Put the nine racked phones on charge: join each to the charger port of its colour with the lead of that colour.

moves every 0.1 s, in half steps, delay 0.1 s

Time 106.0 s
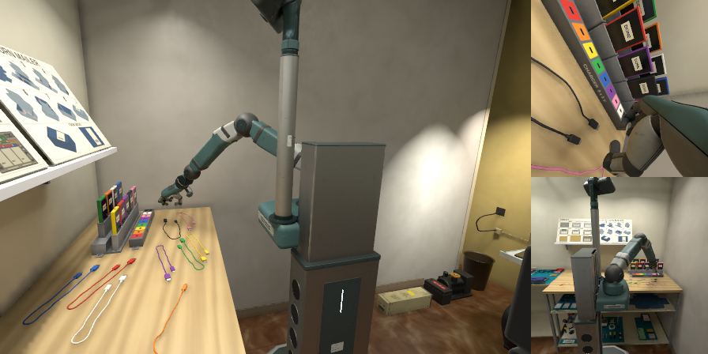C512 R388605562493587549401500486015t518526606i518568608m506543574e483503514

R500500500500500500500
hold
hold
hold
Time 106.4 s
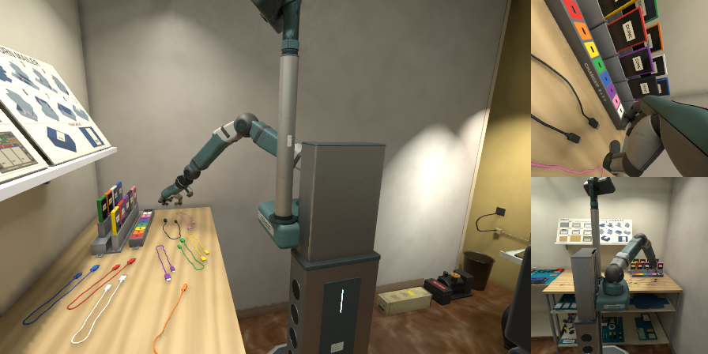C512 R388605562493587549401500485015t518526606i518568608m506543574e483504514

R499496473500496500500
R498494444503490501500
R501492420503486501500
R502492404503484501500
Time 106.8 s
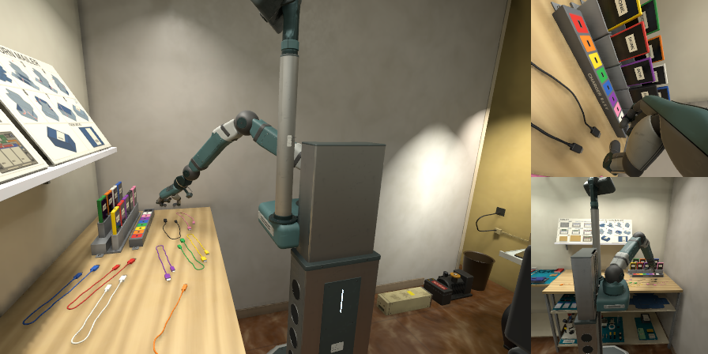C512 R387604554490586550402500480015t518526606i518568608m506543574e483502512

R504492399503482501500
R507490396504480501500
R512490397504480501500
R514490398503480501500
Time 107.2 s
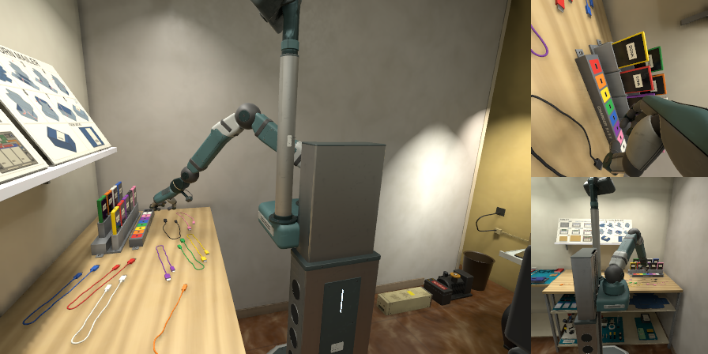C512 R388602532482584550406500467015t518526606i518568608m506543574e485495503

R518492397503482501500
R521492398503480501500
R525490399503480501500
R527490404503482501500
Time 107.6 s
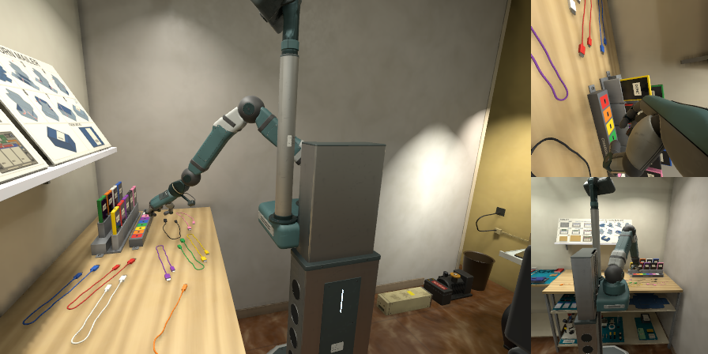C512 R393600508472583549412499452015t518526606i518568608m506543574e489488492

R526492420503484501500
R521494438502488499500
R511498465500492500500
R504498486
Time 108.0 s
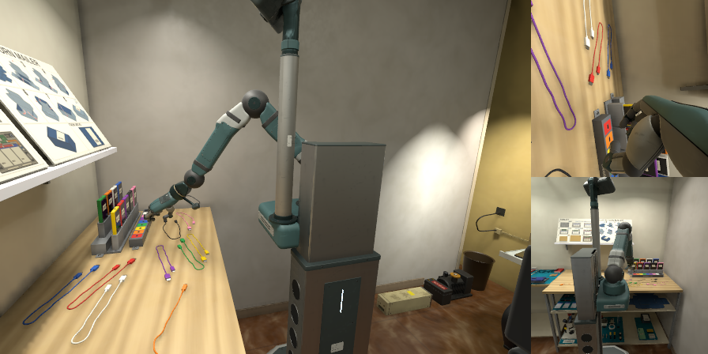C512 R397598495467582547417500444015t518526606i518568608m506543574e492485486

hold
hold
hold
B507500500
B518500500
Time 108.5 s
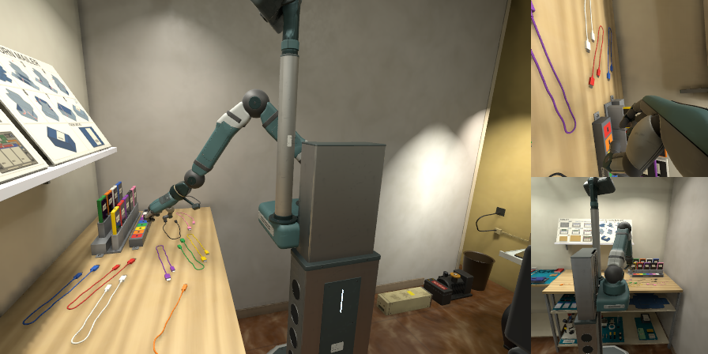C512 R397598495467582547417500444015t518526606i518568608m506543574e492485486

B531500500
B542500499
B551500498
B558500498
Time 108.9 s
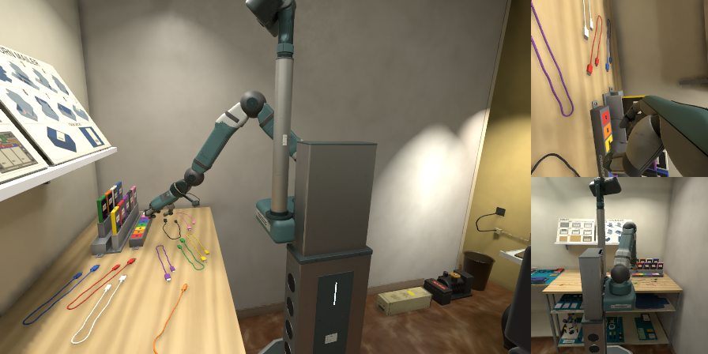C512 R393598509467582547417500444015t518526606i518568608m506543574e487485504

B563500498
B564500498
B563500498
B559500498
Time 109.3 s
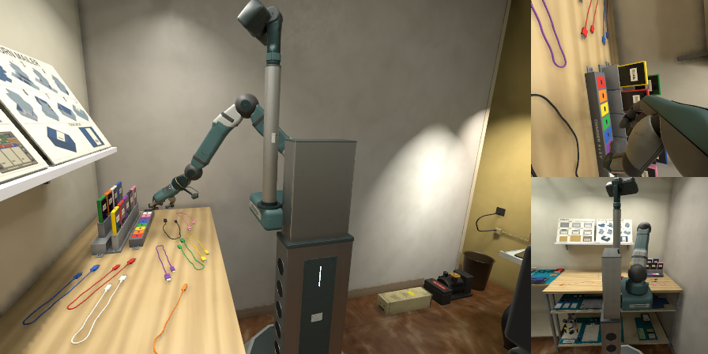C512 R387598533468582547417500444015t518526606i518568608m506543574e481485523

R500500500 B552500498
B543500498
B532500498
B520500499
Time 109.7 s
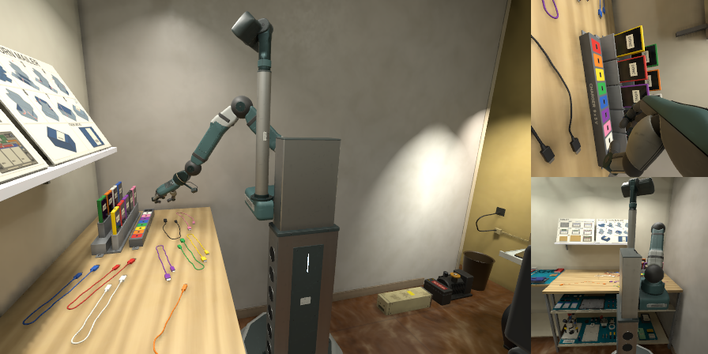C512 R380598558468582547417500445015t518526606i518568608m506543574e474485549

hold
hold
hold
hold
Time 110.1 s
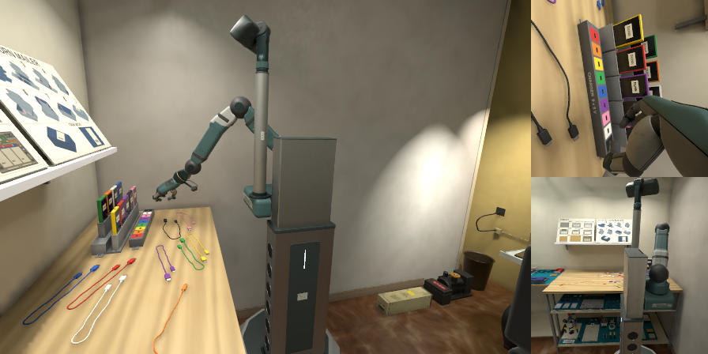C512 R379598561468582548417500445015t518526606i518568608m506543574e474485551

hold
hold
R500504500
R499524503500500500500
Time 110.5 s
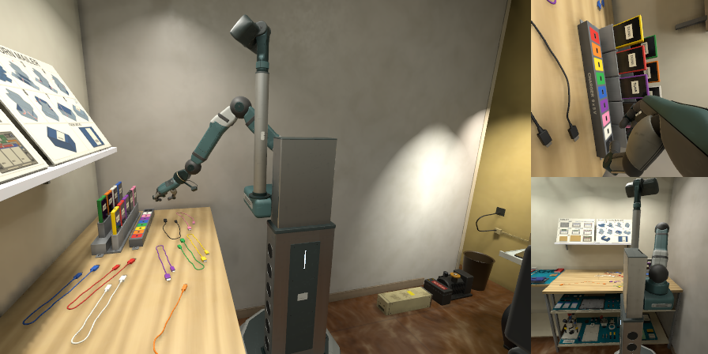C512 R379598561468582548417500445015t518526606i518568608m506543574e474485551

R499548504
R499566503
R499574503500500500500
R499566503
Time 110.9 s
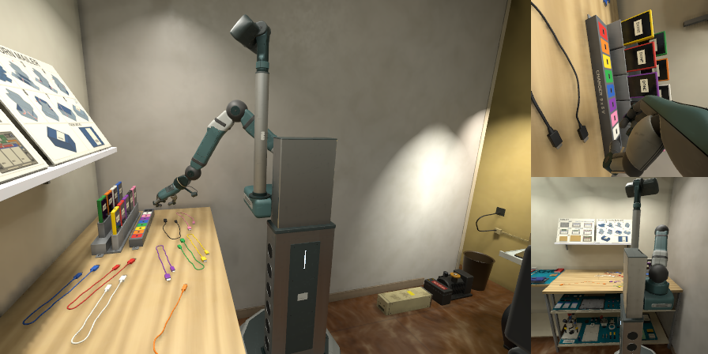C512 R379609561468582548417500445015t518526606i518568608m506543574e466493552

R501552502
R502528499500500500500
hold
hold
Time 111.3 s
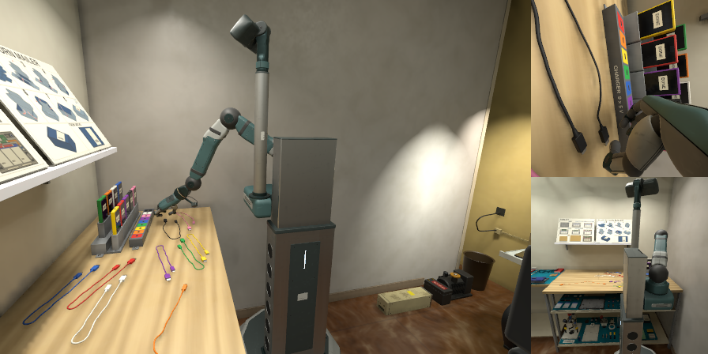C512 R379619562469582548416500445015t518526606i518568608m506543574e462497552

hold
hold
R497512499492506496500t500501500i500499500
R496524499487512492500t500503499i500496499m500500498
R496530501488512491500t500501500i500499500m500500499
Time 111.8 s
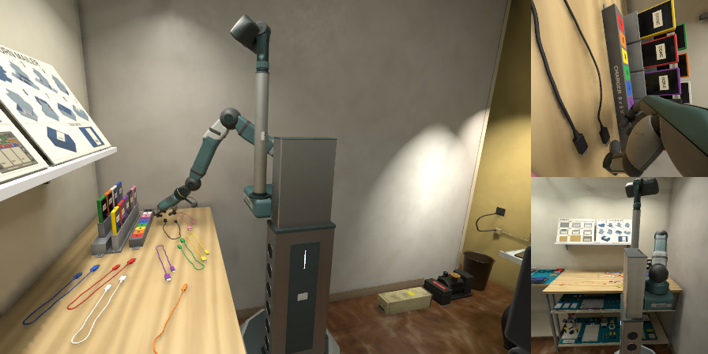C512 R379620561472584546415500448014t518526606i518568608m506543574e461499552

R496528501492508494500t500503499i500497499m500500499
R497524499t499500500i500499500m500500501
R499520498t500502500i501497499m500500499
R502512499t500501501i500499501m500500501
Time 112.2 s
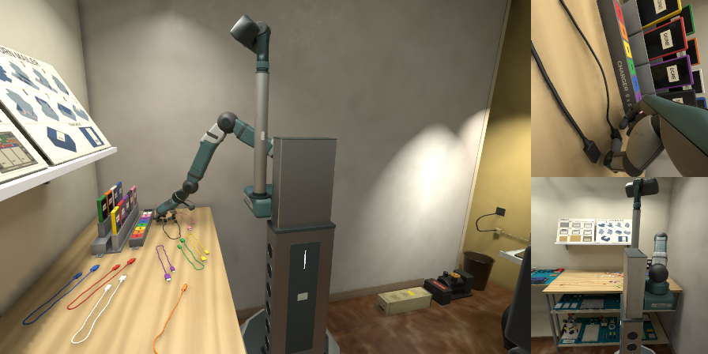C512 R378626561477587543412500452011t517528606i518565607m506543573e459503552

Rt500501500i500499500
Rt500503499i500497499m500500498
R502506499499500498500i501496499m500500497
Rm500500497
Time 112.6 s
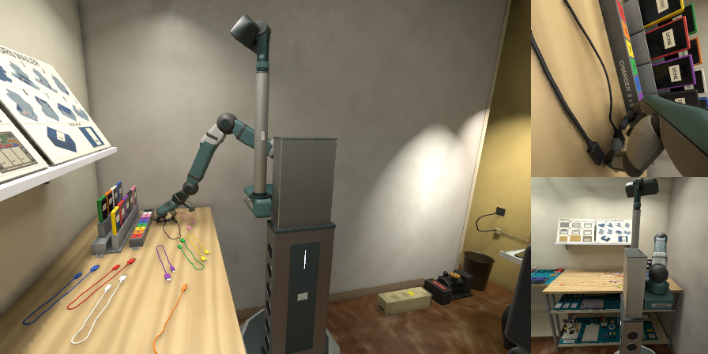C512 R378627561476587543412500452008t517530605i518564606m506543573e458503552

R503504501t501502500m500500497
Ri500497500m500500497
Rt501502500m500500497
Rm500500497
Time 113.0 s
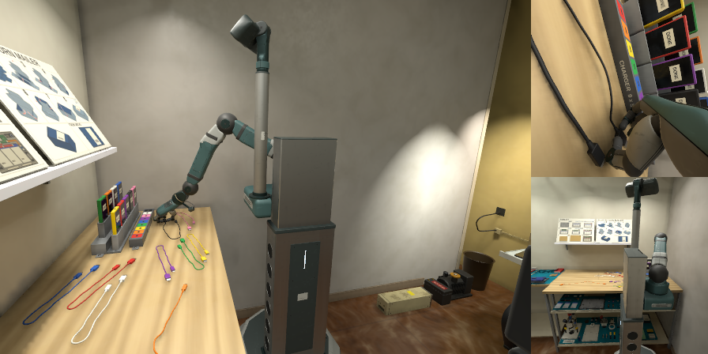C512 R378627561477588542412500452005t517532605i518562606m506543569e458503552

Rt500502500i500497500m500500497
Rm500500497
R501502502t500502500m500500497
R501500502t501503500i501496500m500501498
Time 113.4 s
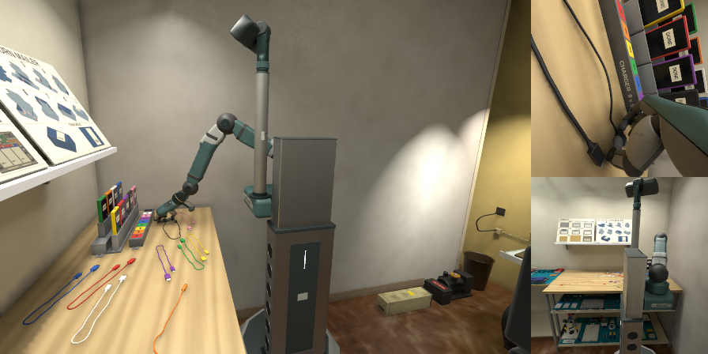C512 R378627561477588542412500452004t517533605i518561606m506543565e458503552

hold
hold
hold
Rt500504498m500501499
hold
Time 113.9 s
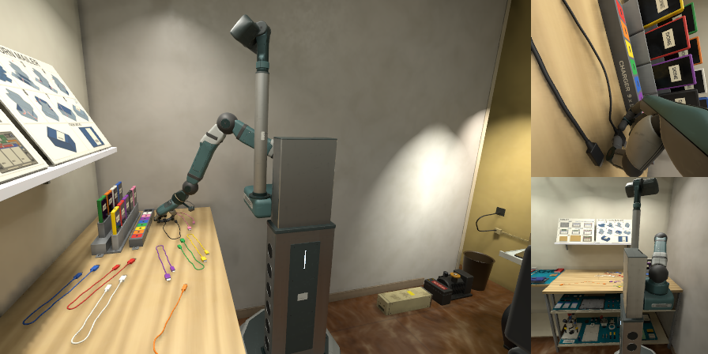C512 R378627561477588543412500452004t518533606i519560607m506545563e459503552

hold
R501478502t501507497i501493497m500500501
R500454500498500501500t501512494i501488494
R498440501495506504500
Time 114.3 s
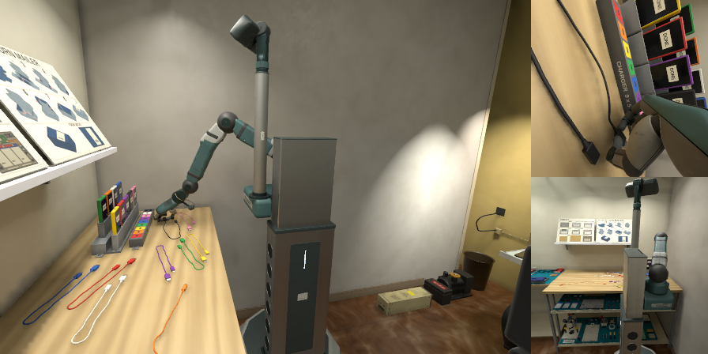C512 R378623561477588543412500452004t518533606i519560607m506545563e459502552

R497442503487514507500t501508496i502492496m500500499
R494454508478524510500t500506497i501494497
R493468511470532512500
R493476511465536514500
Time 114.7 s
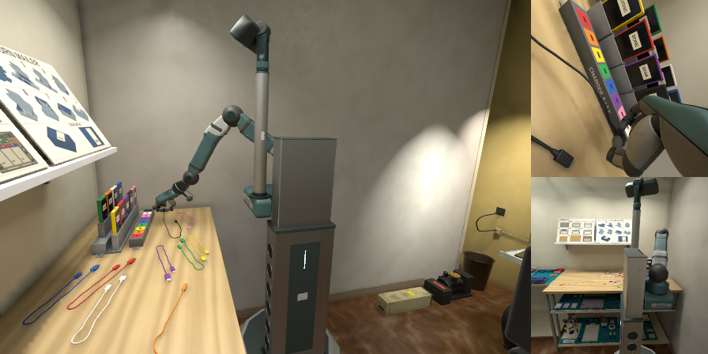C512 R377612562477592532406487468004t517533606i518560607m506545563e465494553

R494482513464536517500
R494482513464536517500
R494482513462534518500
R494484513462534520500
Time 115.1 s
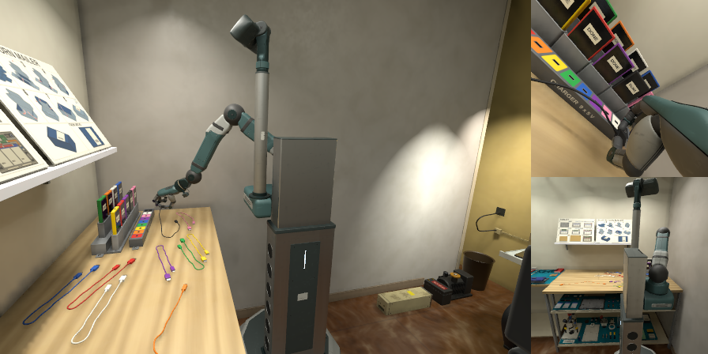C512 R375608564471595512404471500004t517533606i518560607m506545562e466493555

R495484515460532520500t501507497i501493496
R496486514460532518500t501506498i501494497
R496486512460530518500
R496486512460528520500
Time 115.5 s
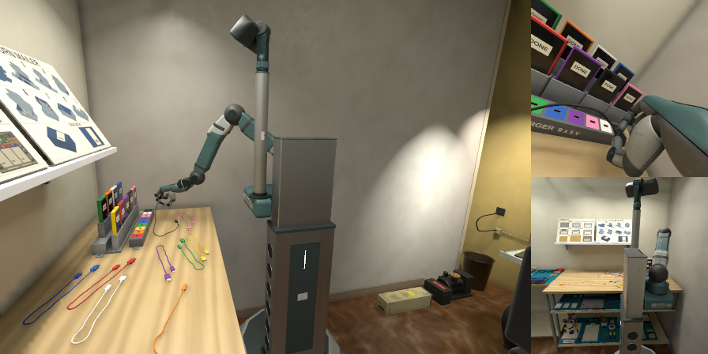C512 R374605565460592495411463528004t517533606i518560607m506545562e466493557

R496486512459528521500
R496486512457526522500
R496486512457526522500t501507497i502493497
R496488512457524522500t500506497i501494497
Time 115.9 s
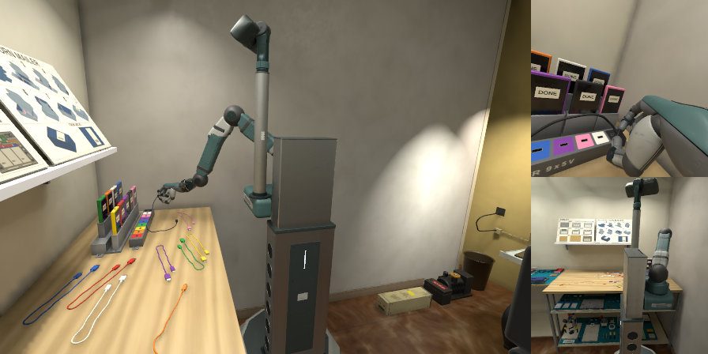C512 R372601567442577475428465560004t518533606i518560607m506545562e465495559

R496488512457522522500i501493496
R496488512455520522500
R496488512455520522500t501507497
R496488512453518523500t501508496i502492495
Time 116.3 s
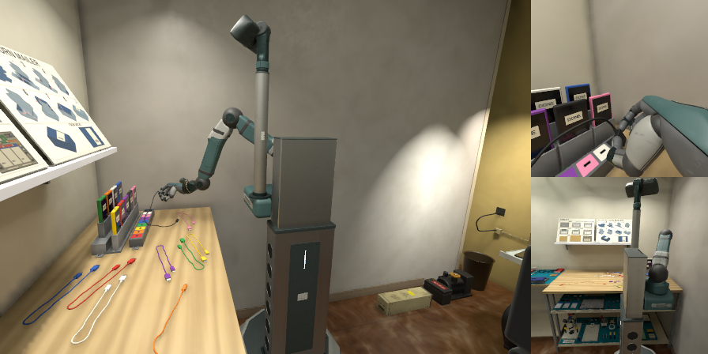C512 R370598569428559464442476578004t517533606i518560607m506545562e464497560

R496488512455516522500t501506498i501494497
R497492510460512520500
R496492508468510518500
R498494505481506511500
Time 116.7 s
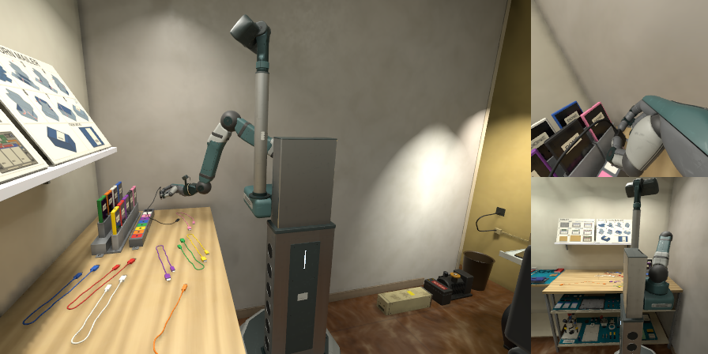C512 R369595571415532458454496589005t517533606i518560607m506545562e461501561

hold
hold
R500500500
B496500500
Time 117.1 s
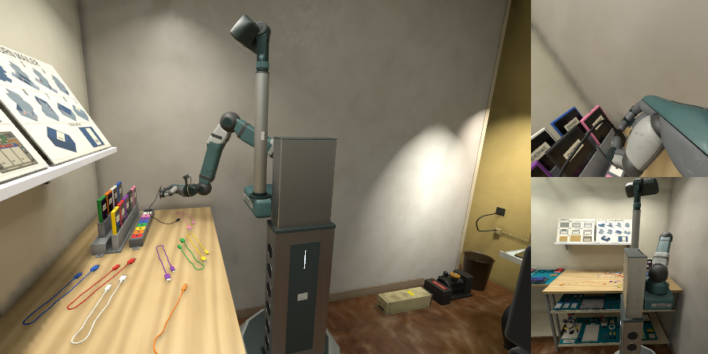C512 R369594571414529457455498589004t517533606i518560607m506545562e461501562

B486500499
B472500499
B459500498
B449500498
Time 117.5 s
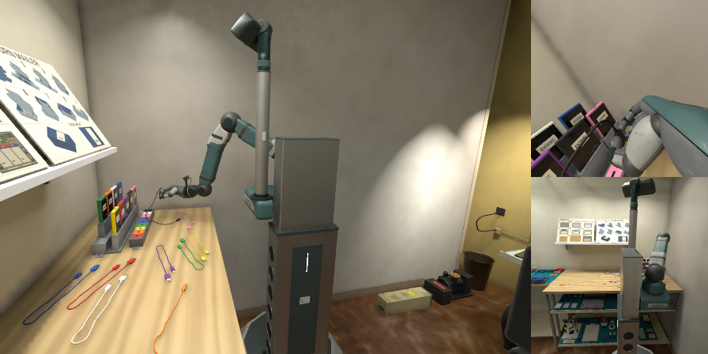C512 R371594562414529458455498589004t517533606i518560607m506545562e464501551

B442500497
B439500497
B438500497
B442500497
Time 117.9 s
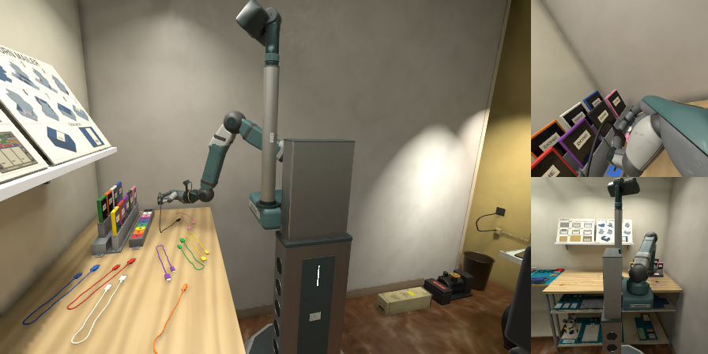C512 R378594541414529458456498590004t517533606i518560607m506545562e469501533

B447500497
B457500498
B469500499
B482500499
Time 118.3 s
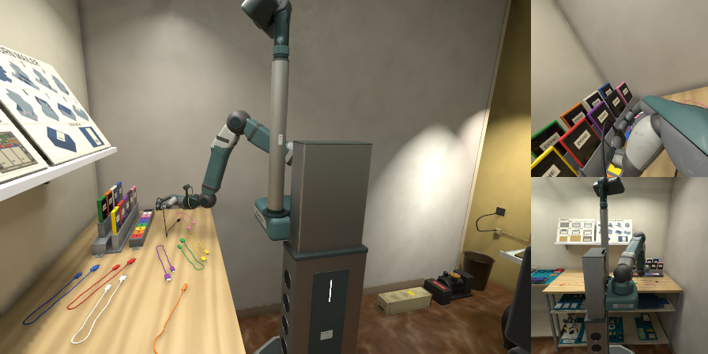C512 R384594520414529459456498590004t518533606i518560607m506545562e476501509

hold
hold
hold
hold
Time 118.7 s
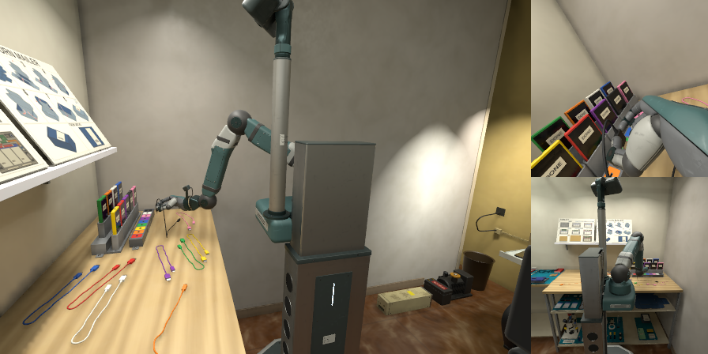C512 R384594520414529459457498590004t518533606i518560607m506545562e476501508

hold
hold
hold
R484502521500502500500
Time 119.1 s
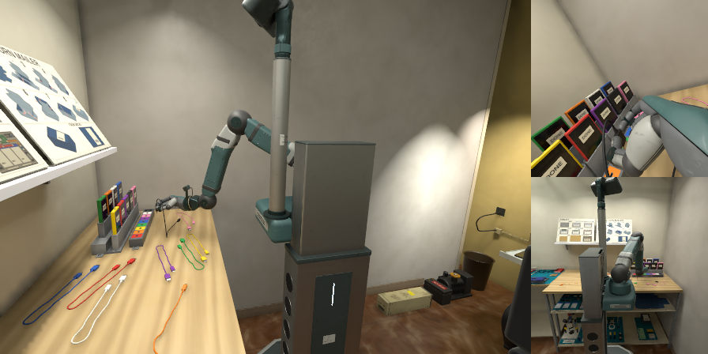C512 R384594519414529459457498590004t518533606i518560607m506545562e476501508

R465504543500506500500
R452508565500508500500
R446510578501510502500t500507497i501493496
R447508586499512503500t501508496i502492495
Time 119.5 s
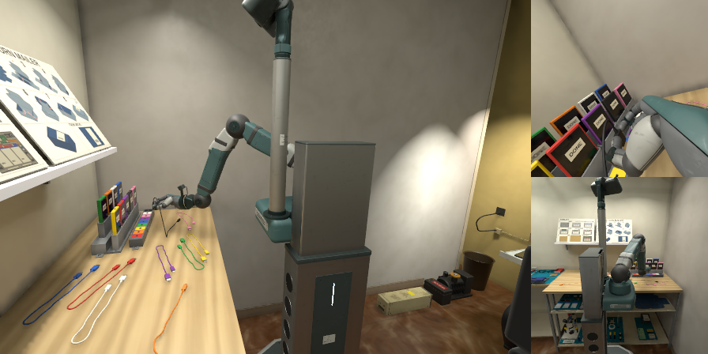C512 R376595529412529463461498592004t518533606i518560607m506545562e475505511

R449508592498512501500t501510495i502490494
R449508593500512500500t501511495i502489494
R453508597500512500500t501513494i502488493
R456508600501512502500t501514493i503487492
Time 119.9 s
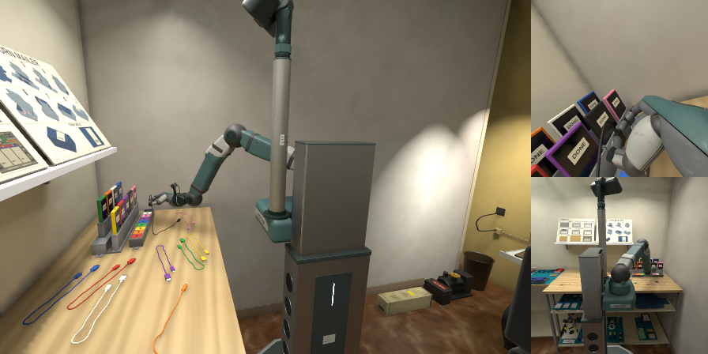C512 R363598550408528471469498595004t517533606i518560607m506545562e471517520

R460508598501512502500
R463510597500510500500
R468512593500510500500
R475524571501508502500
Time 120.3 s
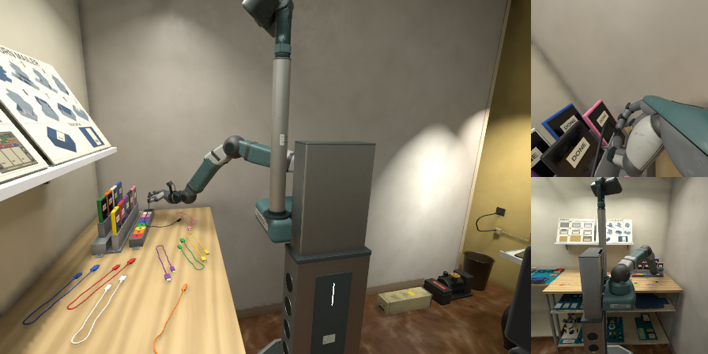C512 R355599568407527477476498597004t517534606i523559607m506545562e470527525

R483540545
R489546521
R494542507
R499526503t502509495i497490494
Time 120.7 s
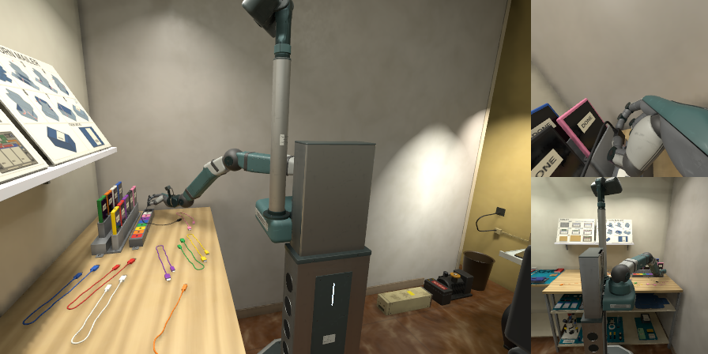C512 R350607576406527480478498598003t517534606i523560607m506545562e469541529

Rt502505497i497494496
hold
hold
hold
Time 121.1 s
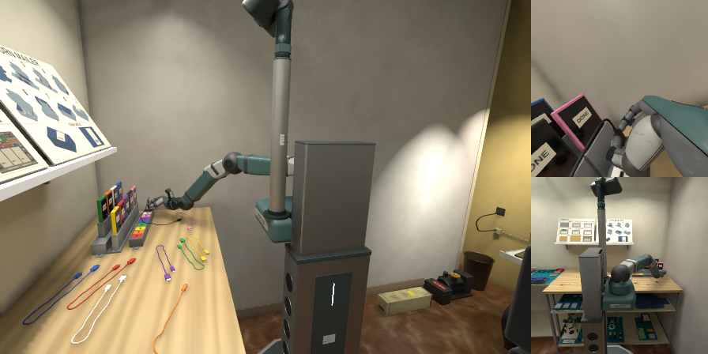C512 R350610576406527480478497598004t518533606i519560607m506545562e469544529

hold
hold
hold
hold
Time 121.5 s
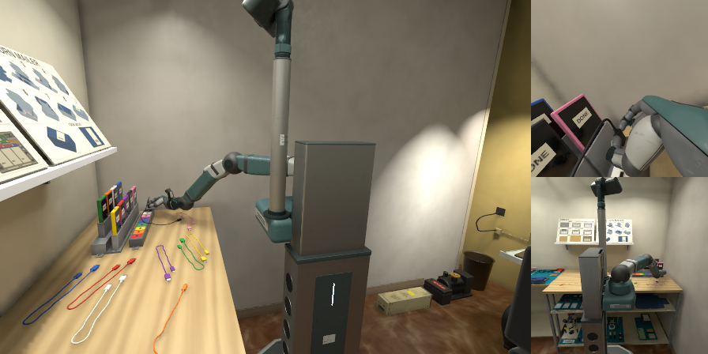C512 R350610576406527480478497598004t518533606i519560607m506545562e469544529

hold
hold
hold
hold
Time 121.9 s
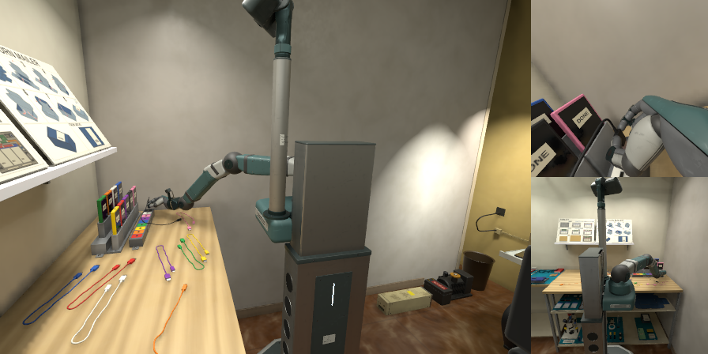C512 R350610576406527480478497598004t518533606i519560607m506545562e469544529

hold
hold
hold
hold
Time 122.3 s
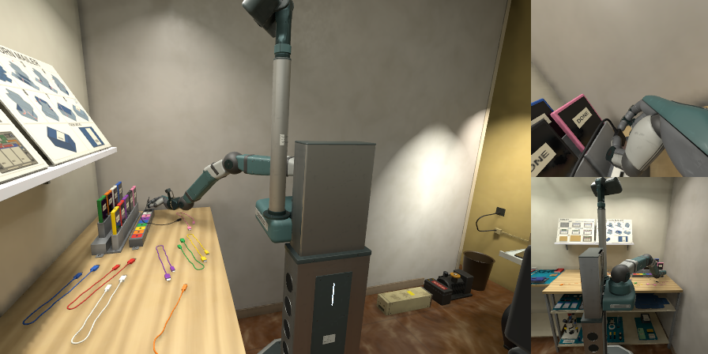C512 R350610576406527480478497598004t518533606i519560607m506545562e469544529

R498502501
R496506501
R496510501
R500512500
